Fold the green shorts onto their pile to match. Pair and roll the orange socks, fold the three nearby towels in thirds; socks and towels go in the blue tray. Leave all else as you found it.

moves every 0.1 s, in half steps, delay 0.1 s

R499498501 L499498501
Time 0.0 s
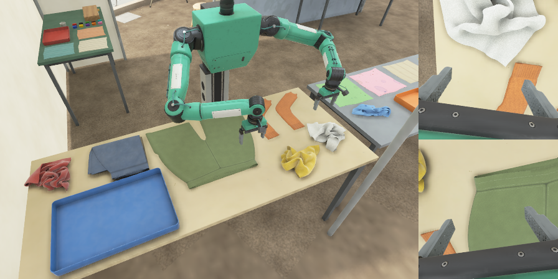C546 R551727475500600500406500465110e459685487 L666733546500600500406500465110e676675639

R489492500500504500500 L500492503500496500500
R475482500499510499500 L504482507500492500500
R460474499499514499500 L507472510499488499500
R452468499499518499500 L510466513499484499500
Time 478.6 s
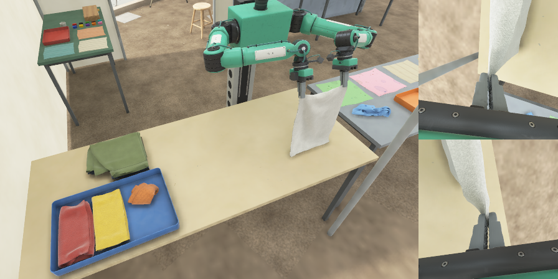C546 R600669488516588455529452417004e501636518 L658669509517588455473548584004e712652596

R452452471485498495500e452484510 L454450475484492498500
R469466482489498497500e469490508 L471466484489496500500
R485484493 L487484493
L497494500
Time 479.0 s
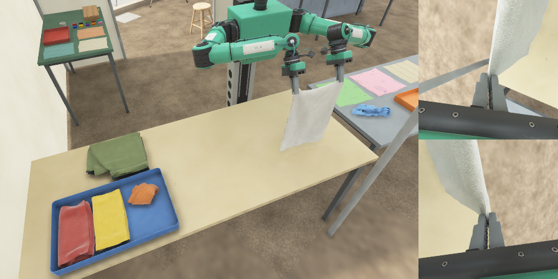C546 R594663484518585450529447421004e493633520 L652663505518585450471553580004e708649590

hold
hold
hold
hold
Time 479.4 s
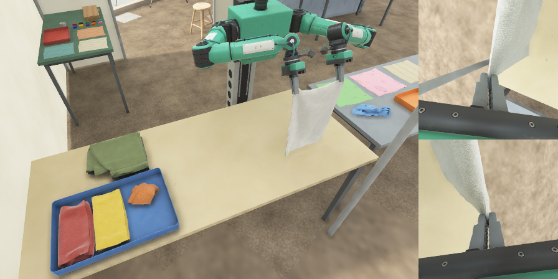C546 R595663484518585450529447420004e493633521 L652663505518585450471553580004e708649590

R501498504 L501500504
hold
hold
R500496503
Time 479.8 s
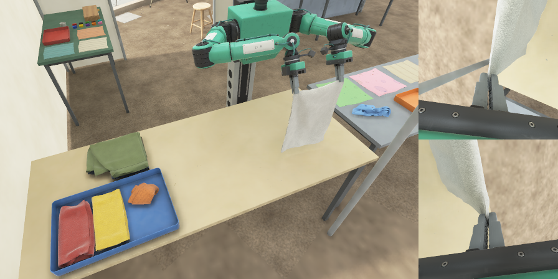C546 R595663484518585450529447420004e493633520 L652663506518585450471553580004e708649590

hold
hold
hold
hold
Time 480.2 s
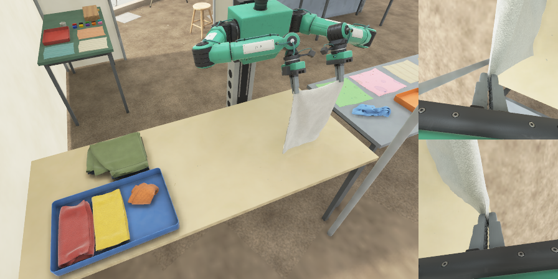C546 R595663484518585450529447420004e494633520 L652663506518585450471553580004e708649590

hold
hold
hold
hold
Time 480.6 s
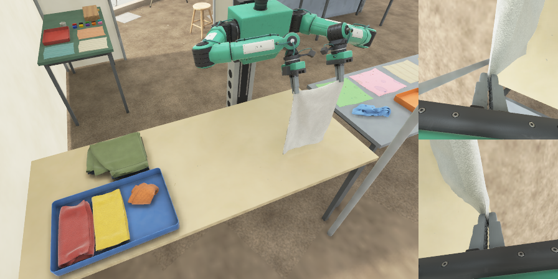C546 R595663484518585450529447420004e494633520 L652663506518585450471553580004e708649590

hold
hold
hold
hold
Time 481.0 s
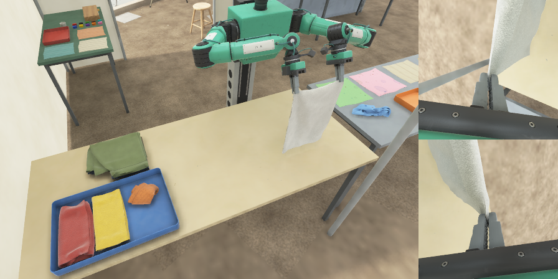C546 R595663484518585450529447420004e494633520 L652663506518585450471553580004e708649590

hold
hold
hold
hold
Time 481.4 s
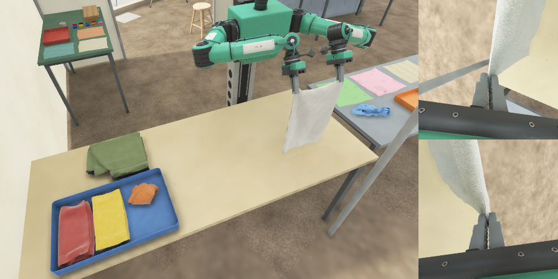C546 R595663484518585450529447420004e494633520 L652663506518585450471553580004e708649590

hold
hold
hold
hold
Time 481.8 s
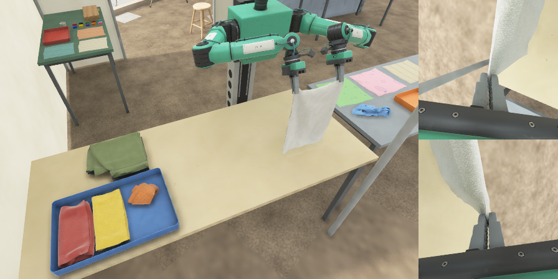C546 R595663484518585450529447420004e494633520 L652663506518585450471553580004e708649590

hold
hold
hold
hold
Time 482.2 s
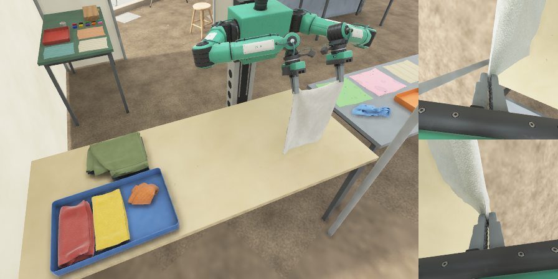C546 R595663484518585450529447420004e494633520 L652663506518585450471553580004e708649590

hold
hold
hold
hold
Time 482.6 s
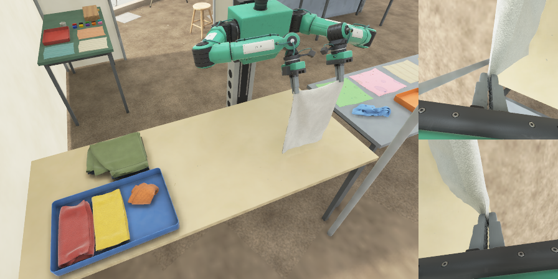C546 R595663484518585450529447420004e494633520 L652663506518585450471553580004e708649590

hold
hold
hold
hold
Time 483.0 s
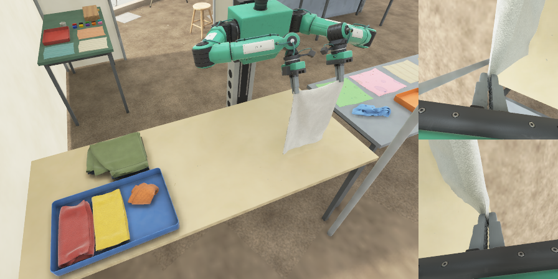C546 R595663484518585450529447420004e494633520 L652663506518585450471553580004e708649590

hold
hold
hold
hold
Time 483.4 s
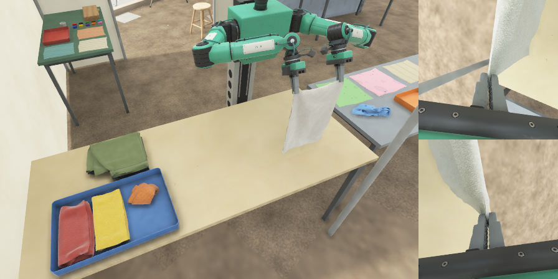C546 R595663484518585450529447420004e494633520 L652663506518585450471553580004e708649590

hold
R493524515 L497524517
R485550528 L492550532
R481558543 L485558545
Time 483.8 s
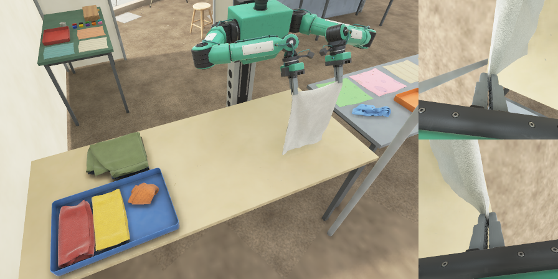C546 R593669487518585450529447421004e491636520 L651669509518585450471553580004e709652592

R478554555 L481554555
R475554563 L476554565e514526520
R476556567 L476556567500498500500e515526522
R475558566 L475556566
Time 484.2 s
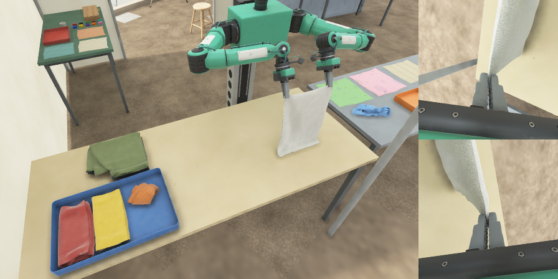C546 R589681500518584450529446421004e486642521 L647681521518585450471553580004e713658597

R475560563e483526503 L476560562
R476558559503500500500e483522503 L476558559
R478560560 L478562560501500501500
R478562560501500501500 L478562560
